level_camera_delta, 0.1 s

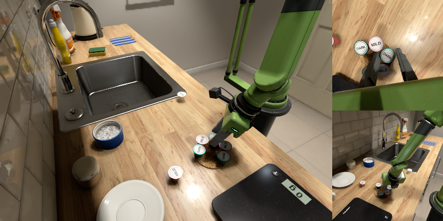R 135 426 380, -37 92 14, 35 0 94, 42. Camera 457, -1 64 77, 100 2 0

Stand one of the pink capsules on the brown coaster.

R493474493500496500500
